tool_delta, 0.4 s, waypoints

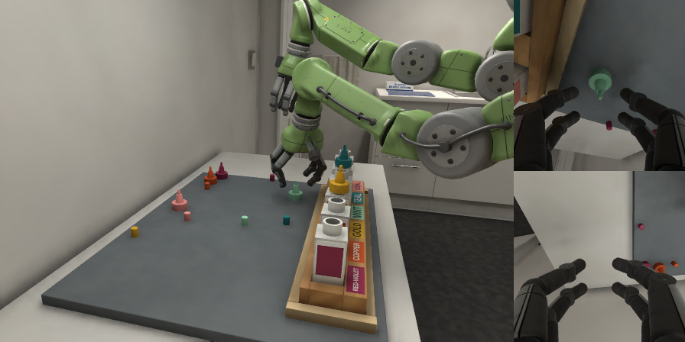R 78 149 1061, -21 97 14, -40 4 -91, 33, tips 18 -24 146, 18 24 146, -18 24 147, -18 -25 147. L 97 286 844, -7 93 35, -98 0 -19, 52, tips 18 34 147, 18 -34 146, -18 -34 147, -18 34 147. Base. Camera 355, 0 31 95, 100 -2 0

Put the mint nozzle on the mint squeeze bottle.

R500500500500500500499t500500500i500500500m500501499r500500500 L507501527500500499478t500487498i500515498m500516498r500484498 B500500500
